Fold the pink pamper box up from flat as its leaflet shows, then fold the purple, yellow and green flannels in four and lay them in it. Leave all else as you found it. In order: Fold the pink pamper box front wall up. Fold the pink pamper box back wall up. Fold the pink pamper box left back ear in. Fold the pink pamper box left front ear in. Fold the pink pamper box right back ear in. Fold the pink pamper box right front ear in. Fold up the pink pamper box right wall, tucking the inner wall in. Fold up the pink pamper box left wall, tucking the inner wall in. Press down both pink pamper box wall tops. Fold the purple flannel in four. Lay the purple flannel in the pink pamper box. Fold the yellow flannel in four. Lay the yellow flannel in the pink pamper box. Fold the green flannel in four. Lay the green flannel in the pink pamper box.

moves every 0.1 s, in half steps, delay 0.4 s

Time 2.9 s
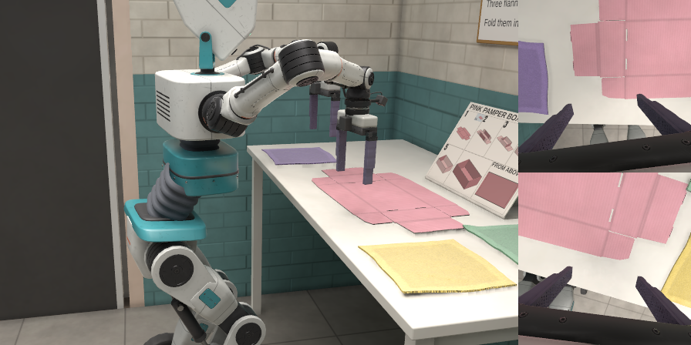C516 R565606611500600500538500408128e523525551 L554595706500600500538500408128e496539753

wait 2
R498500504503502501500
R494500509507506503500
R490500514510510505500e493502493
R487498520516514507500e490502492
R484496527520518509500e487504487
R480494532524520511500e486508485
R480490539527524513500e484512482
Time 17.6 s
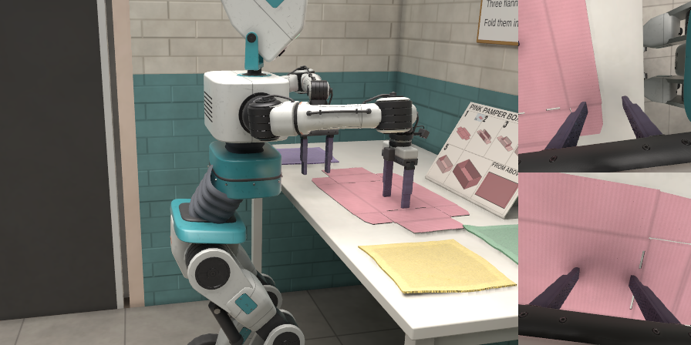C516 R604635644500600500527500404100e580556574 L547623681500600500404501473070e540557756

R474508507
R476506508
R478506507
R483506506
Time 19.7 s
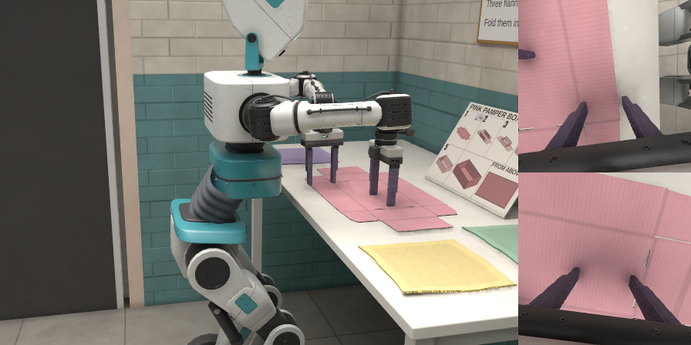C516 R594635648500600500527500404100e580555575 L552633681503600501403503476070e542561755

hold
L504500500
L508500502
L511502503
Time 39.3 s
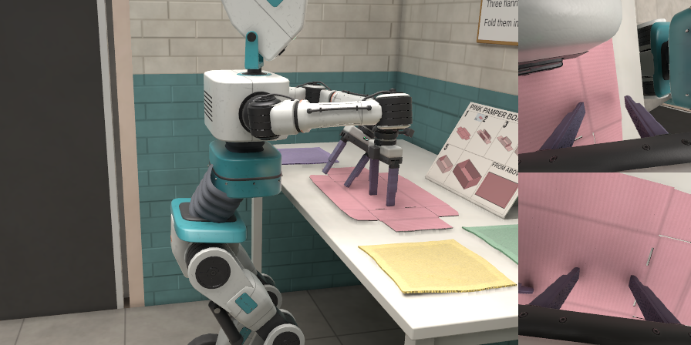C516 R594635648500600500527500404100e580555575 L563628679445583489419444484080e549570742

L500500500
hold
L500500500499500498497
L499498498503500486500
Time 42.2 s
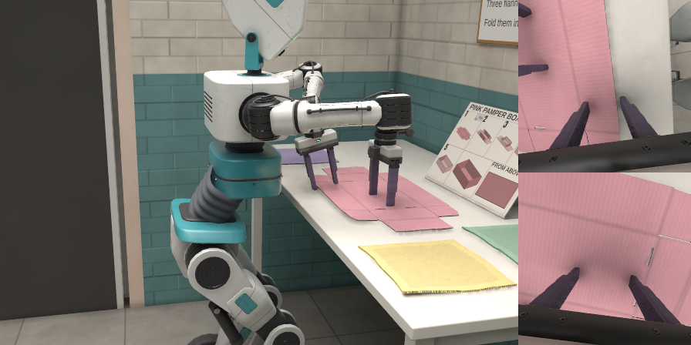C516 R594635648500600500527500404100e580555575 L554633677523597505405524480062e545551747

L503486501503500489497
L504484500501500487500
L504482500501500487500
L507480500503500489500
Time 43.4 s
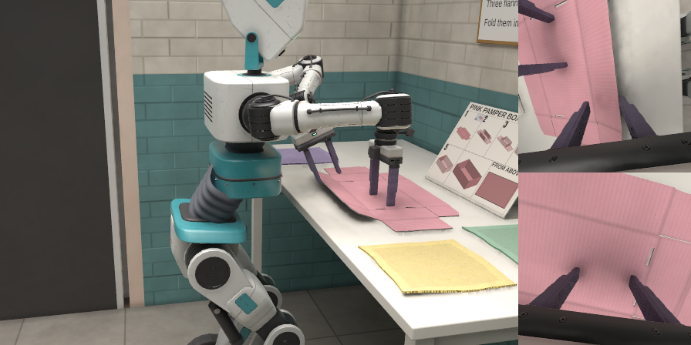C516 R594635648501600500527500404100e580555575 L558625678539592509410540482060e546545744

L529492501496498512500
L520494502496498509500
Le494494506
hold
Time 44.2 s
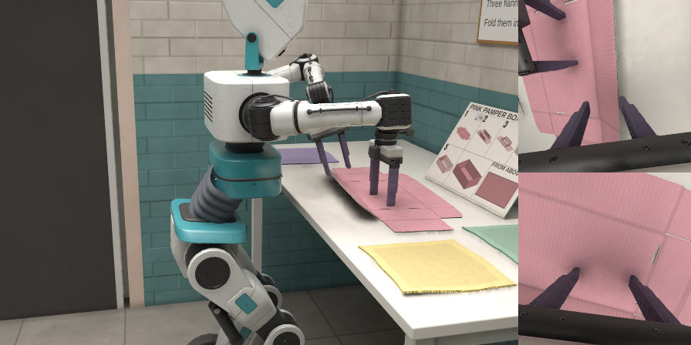C516 R594635648501600500527500404100e580555575 L565621680529595507406530481059e543544749

L523478502500502488500
L525480503500500493500
L525486503501500497500
L525492503498500501500
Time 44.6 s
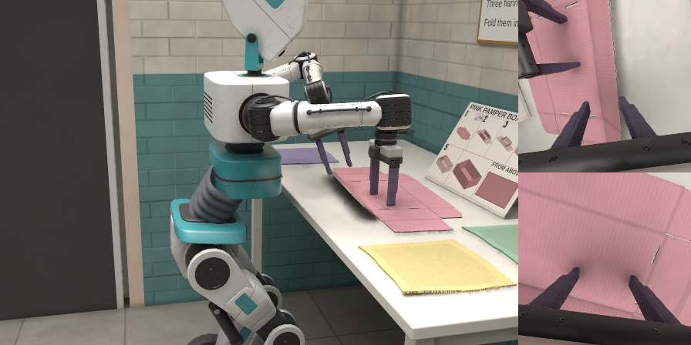C516 R594635648501600500527500404100e580555575 L566619680534594506407534487059e542543750

L527496502499500506500
L528502504500500514500
L530506502497500521500
L530510502496500524500
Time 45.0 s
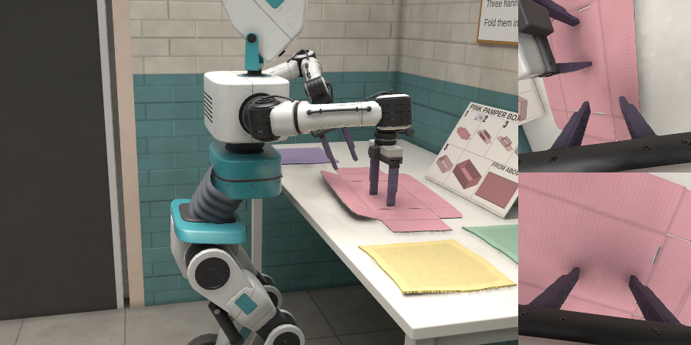C516 R594635648501600500527500404100e580555575 L571615680539592506409540488059e541541751

L528510504497500525500
L525510503497500525500
L525512503497500525500
L524512504498500523500
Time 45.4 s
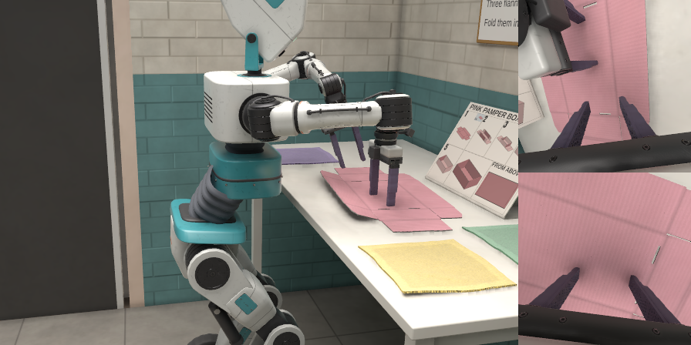C516 R594635648501600500527500404100e580555575 L578615681528596504405528487059e541544751

L521510503497500518500
L520508502497500511500
L517506501499500506500
L510504501
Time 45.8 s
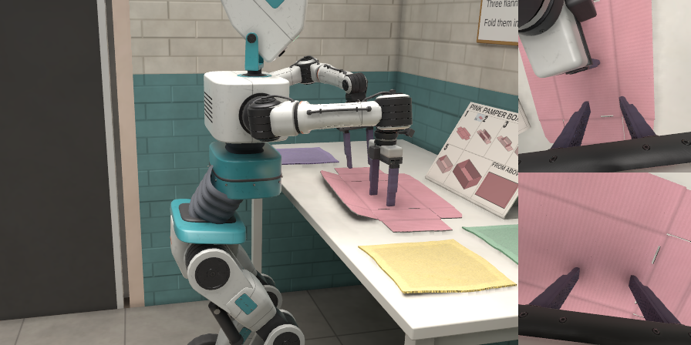C516 R594635648501600500527500404100e580555575 L584618682508600501401508487059e545548747

hold
hold
R498508497 L496498500502500496500e494486506
R498504497 L488494500502500492500
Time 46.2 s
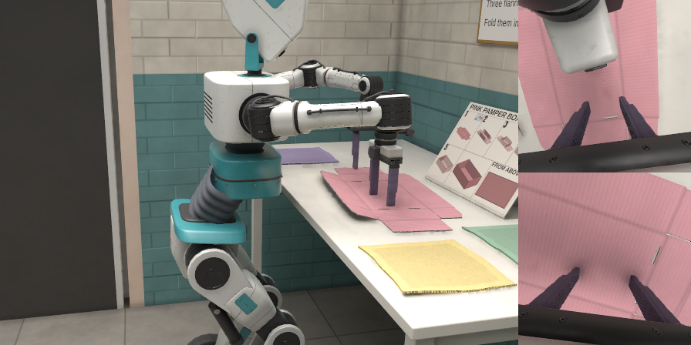C516 R594635648501600500527500404100e580555575 L588619682500600500401500487059e546550745

R500500496500496500500 L484492501502500492500
R500496496502490499488 L482492502500500493500
R501492497505482497500 L479492501500500493500
R503488501508474495475 L478492502500500493500
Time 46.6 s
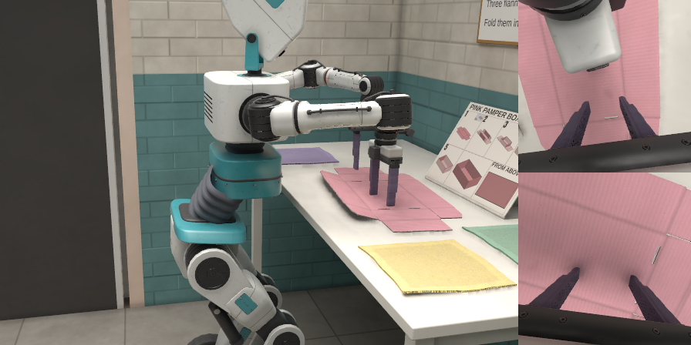C516 R594635648500600500527500404100e580555575 L587619683502600500401502487059e545548746

R503488501508470495500 L477492500500500493500
R503488501508470495483 L477490500500500493497
R503490501508472495500 L475490502502502492500
R503490501508472495487 L472490501502502492500
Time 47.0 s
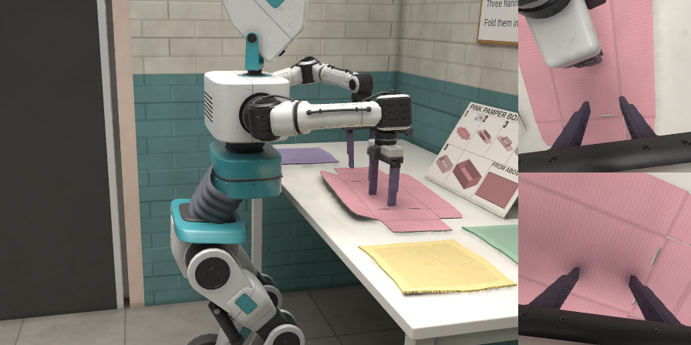C516 R594634647502600503537502407090e579555572 L583617683508600501401508487059e543547750

R504488502508472495500 L471492499501500494500
R507488503507472493487 L473492498501500494500
R506492506507470493500 L473494495500500493500
R506494510508470495487e494496487 L471498492500500493500
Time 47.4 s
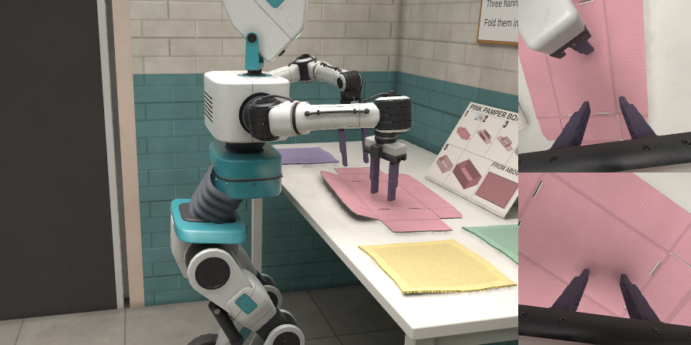C516 R595631648504599510557506418052e578555567 L577615683515599502402515488059e541544752

R507496512508472495500e497500495 L472502489500500493500
R509500514508472495487 L474506485502500492500
R507504515508472495500 L477508482502500492497e508488483
R506504513508472495490 L478510481500500493500e509488480
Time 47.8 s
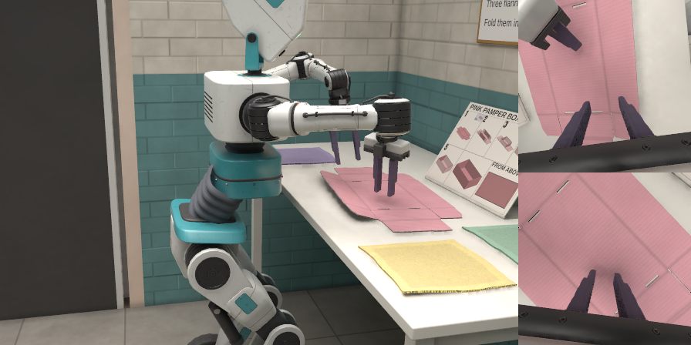C516 R596629648506598517572507431036e577556564 L572614682520598502403520488056e539543753

R507502512508472495500 L481514481501502494500
R507504512508472495500 L484516482500502493500
R505504511508470495500 L486514481500500493500
R503502512507470493500 L486512481500500493500
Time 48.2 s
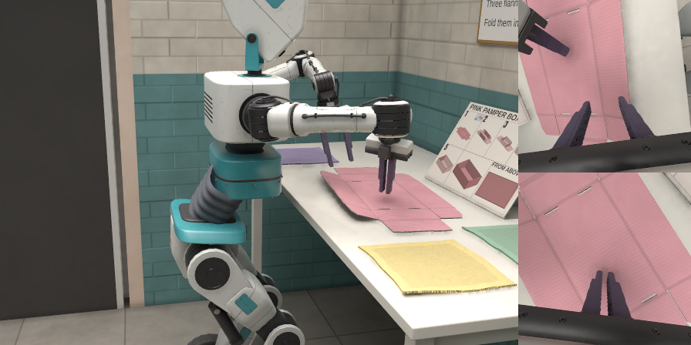C516 R598629652505597525587508452000e576558562 L566615679527596503404527488055e541540750

R505504511507472493500 L487512480500500493500
R505504511508472495500 L488512481500500493497
R504502510508472495500 L488512484502500492500
R502502511508472495500 L489512486502500492500
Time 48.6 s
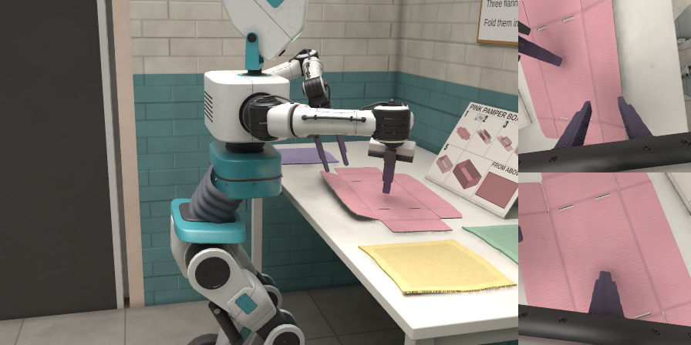C516 R599630654502595532596507474000e576560561 L562618674532595504406532489053e544540745

R504502510508472495500 L491510486500502493500
R501504509508472495500 L493510488500502493500
R500508504505484497500 L501516494
R500512500502496499500 L511522498
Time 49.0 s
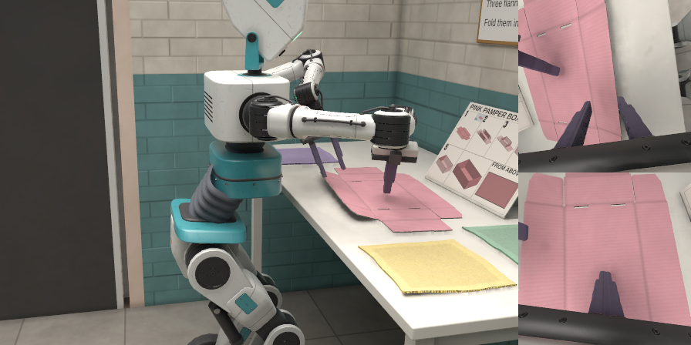C516 R599630657499593537600504493000e575563560 L560620671537593504408538489053e546540740

R500514500 L514524500
R498514501 L515526502
R498514501 L515526502
R501514502e501498502 L515524502
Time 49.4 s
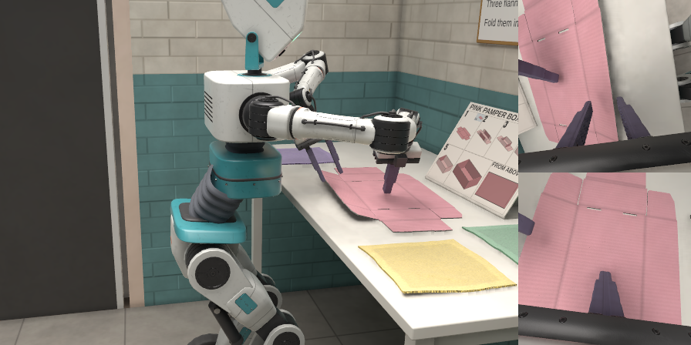C516 R600631658495591542599500511000e575566560 L559623668542591505410542490050e548541735

L510514501
hold
hold
hold
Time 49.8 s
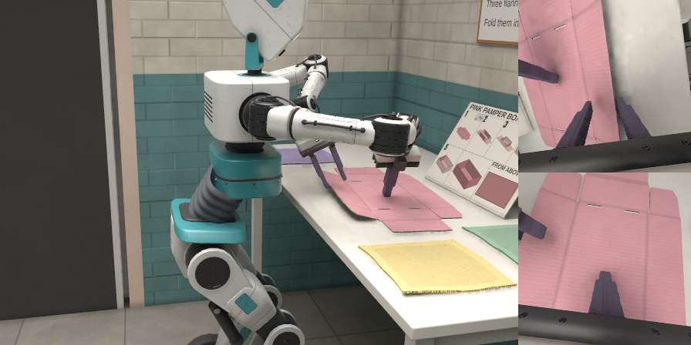C516 R600634658495590542599500511000e575566560 L562629669542591505410542490050e549545736

L507500500
L513498501
L511492503
L510482501
L513478501
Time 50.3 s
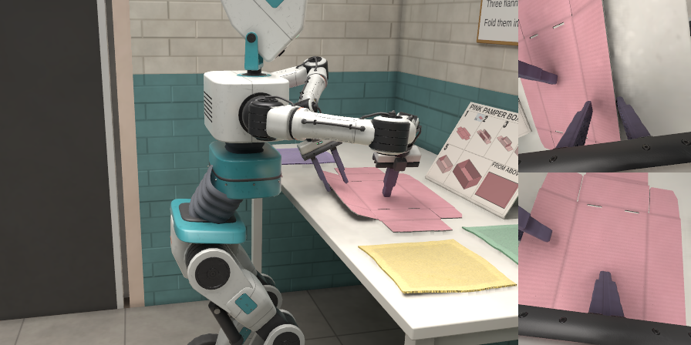C516 R600634658495590542599500511000e575566560 L563630669542591505410542490050e549546736

L515478502
L517476501
L522476501
L524476501e492482503
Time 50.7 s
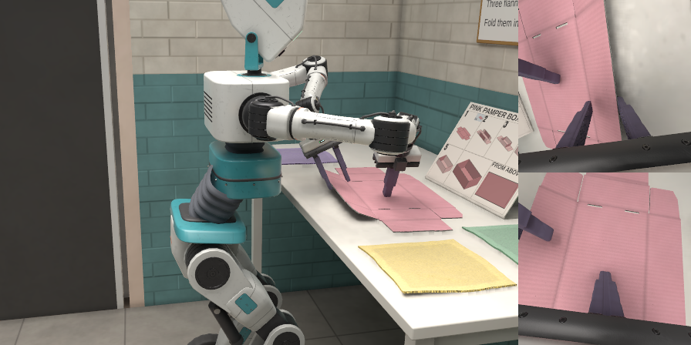C516 R600634658496590542599500511000e575566560 L565628669542591505410542490050e548544737

L524478501
L526480500500498500500
L529482501499498503500
L532484501498500504500
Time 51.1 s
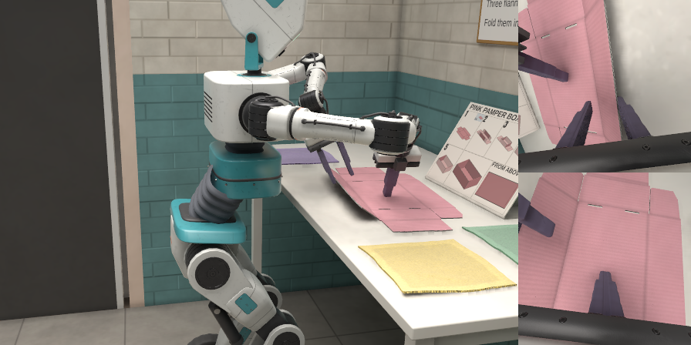C516 R600634659496590543599499511000e575566560 L568623670541591505410541490050e547541739

L532488501497500507500
R494514499 L530492502498500515500
L530496502498500523500
L529500501497498525500
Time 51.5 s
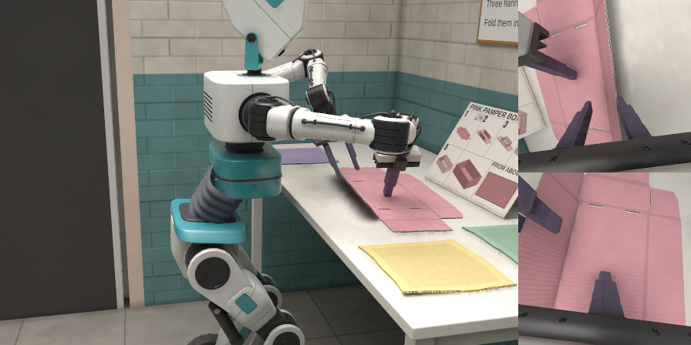C516 R600634659496590543599499511000e575566560 L572619670540592505409540490050e546540740

L527502502496498524500
L519502500497500514500
hold
hold
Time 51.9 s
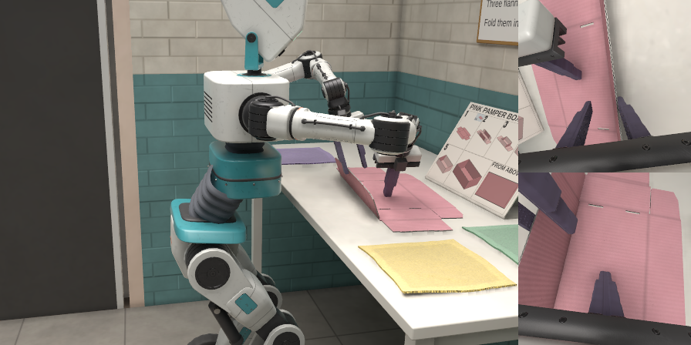C516 R601634659496590543599499511000e575566560 L578617671528596503405528490050e546542742

L514504500499500506500
L523504502500502514500
L527508502499502517500
L528510504497500518500
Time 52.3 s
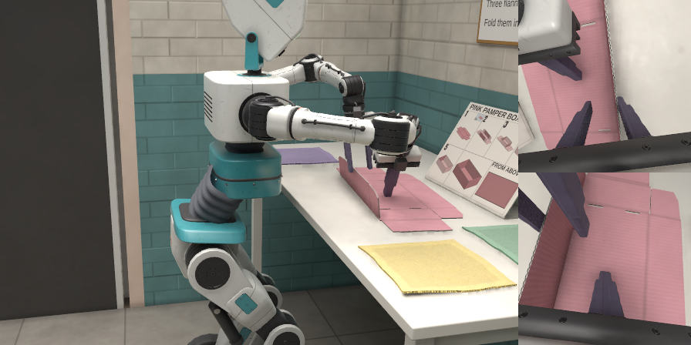C516 R601634659496590543599499511000e575566560 L581617671516599502402516489050e547544741

L528510504499500513500
L528510504500500507500
L528512504
L525514503
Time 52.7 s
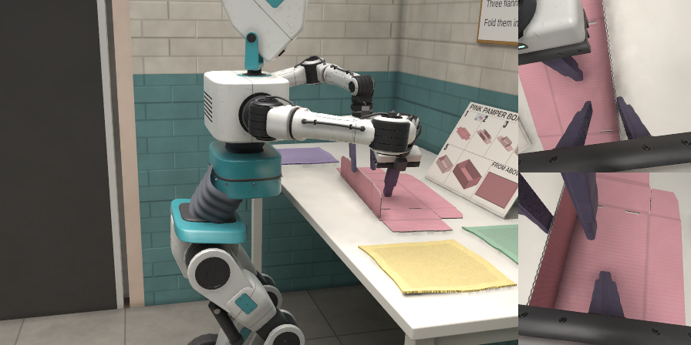C516 R601634659496590543599499511000e575566560 L584618671507600501401507490050e548546739

L524514504
L523516502
L521516503
L518516503
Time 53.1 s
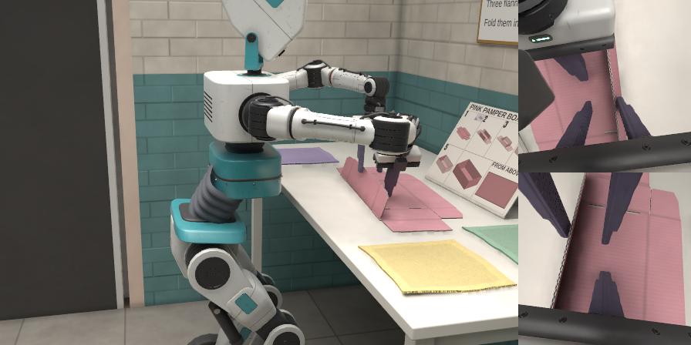C516 R601634659496590543599499511000e575566560 L590620672499600500401499490050e550550735

Le501498494
hold
hold
hold
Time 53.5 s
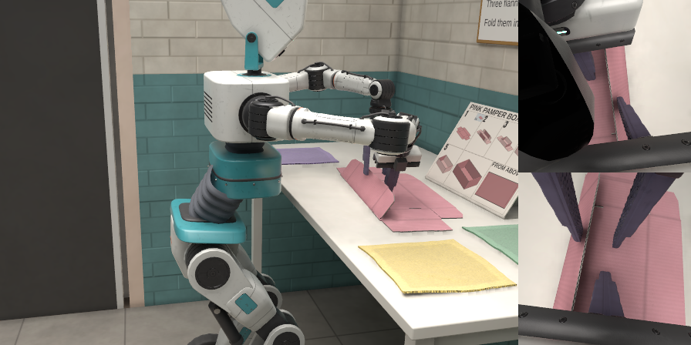C516 R601634659496590543599499511000e575566560 L594622672499600499401499490050e551552733

L491498501
L480492498
L472488496
L467488497
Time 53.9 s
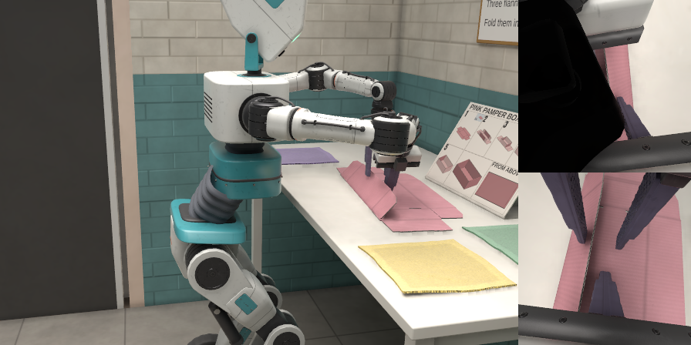C516 R601634659496590543599499511000e575566560 L595622672499600500401499490050e551551733

L466492498
L466496498
L467500497
L472502496
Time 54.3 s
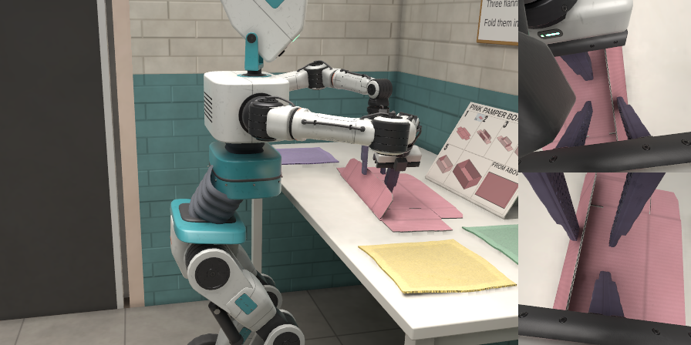C516 R601634659496590543599499511000e575566560 L590620672500600500401500490050e550549736

L485502498
hold
L500500500
hold
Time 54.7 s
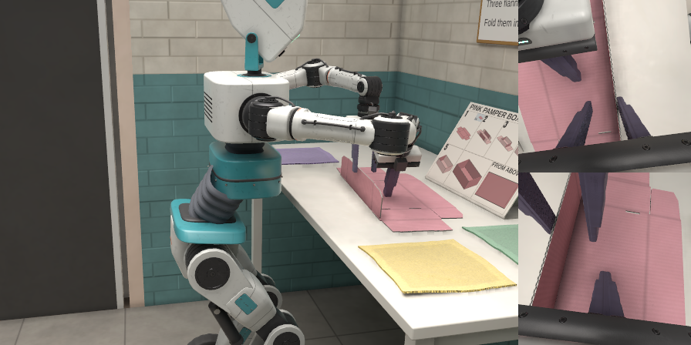C516 R601634659496590543599499511000e575566560 L582619671500600500401500490050e549548739

L498502501
L490504499
L478504499e498494504
L473504498e495490508
L476506499
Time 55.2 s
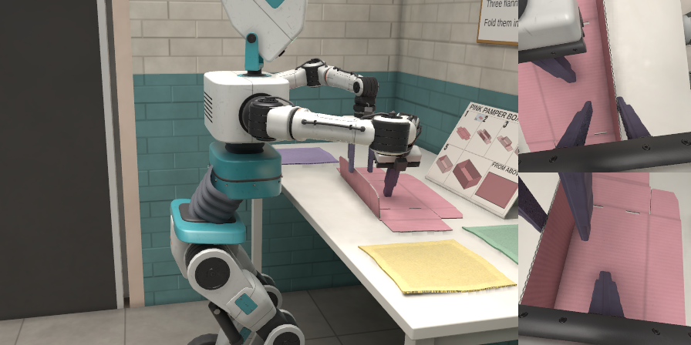C516 R601634659496590543599499511000e575566560 L581619671500600500401500490050e549548739

L486504500
hold
L500500500500500500500
hold
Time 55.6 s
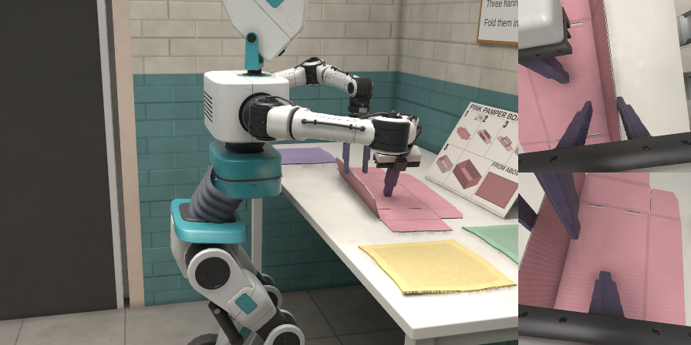C516 R601634659496590543599499511000e575566560 L576620671500600500401500490050e548547740

L499502498
L489510497
R494512499 L477518498
R499508498 L473522498
R506502499497502502500 L473524498
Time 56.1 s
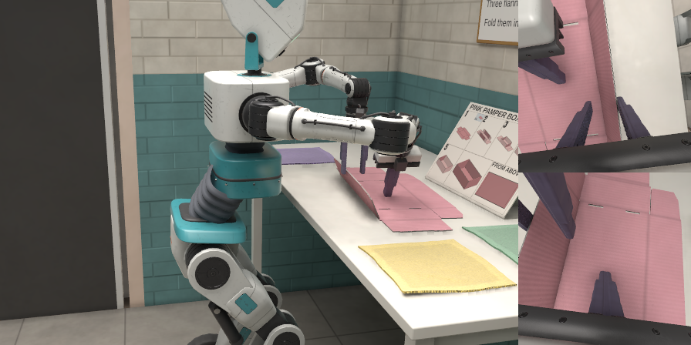C516 R601634659496590543599499511000e575566560 L575620671500600500401500490050e548547740

R513494499498502501500 L476524499
R520486502 L480520498
R531488504 L489512497
R541496505
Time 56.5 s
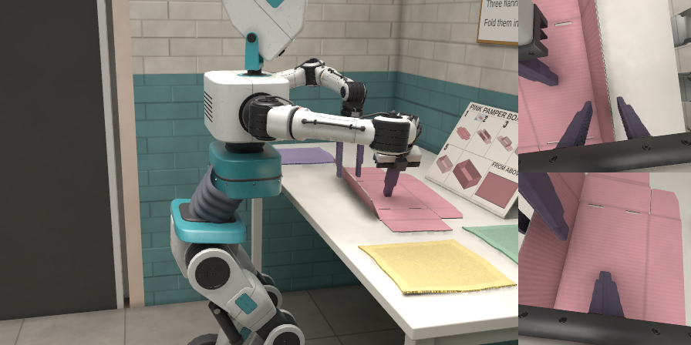C516 R601634659496590543599499511000e575566560 L571623670500600500401500490050e548548741

R533510503
R520518502 L500500500
R510516501
R503512501
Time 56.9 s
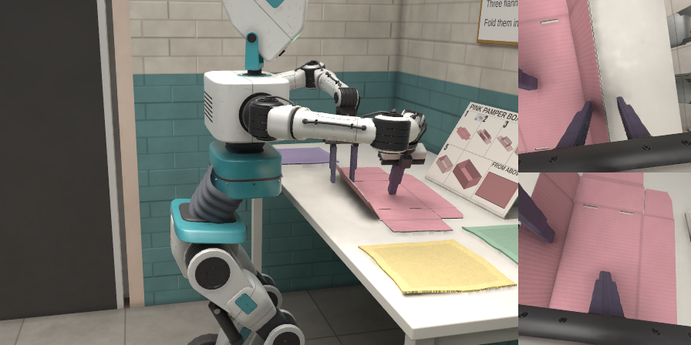C516 R605632659496591542599500510000e576565563 L567627670500600500401500490050e548550742

R500514500
hold
hold
hold
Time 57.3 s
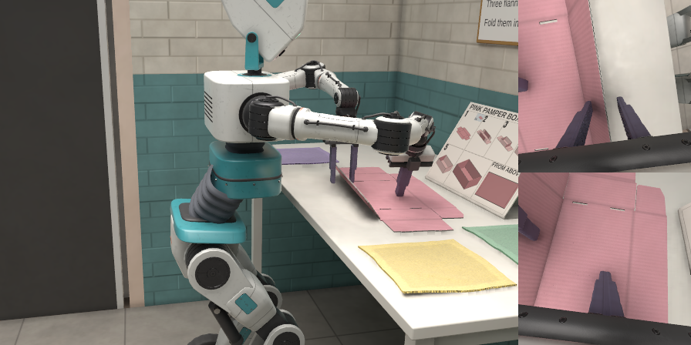C516 R610634660496591542599500510000e577567565 L567627669500600500401500490050e548550742

hold
L503502501
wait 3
L518484503
L535470504
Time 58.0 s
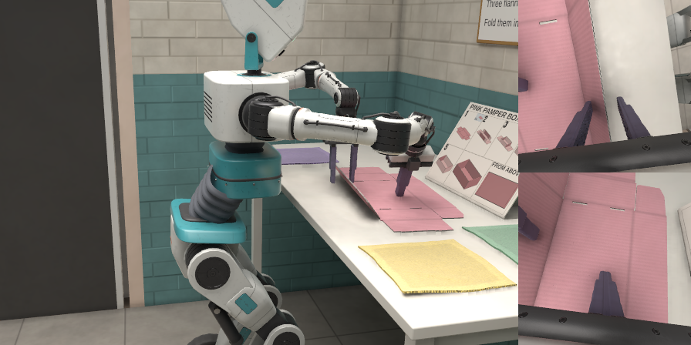C516 R610634660496591542599500510000e577567565 L567627670500600500401500490050e548550742

L545468505
L547472503
L547478503
L543486504e503490486
L543492504
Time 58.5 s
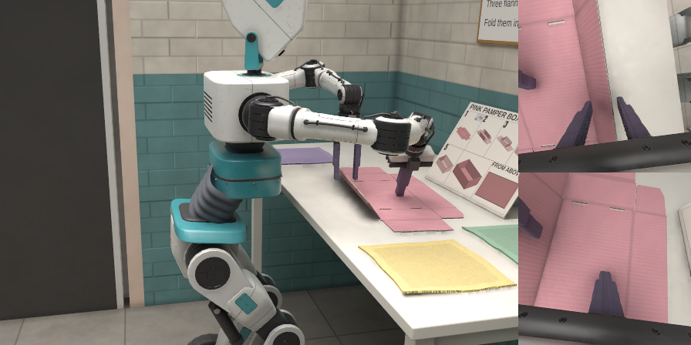C516 R610634660496591542599500510000e577567565 L572623670500600500401500490050e548549741

L545496505
L545504505
L543508504
L543516504
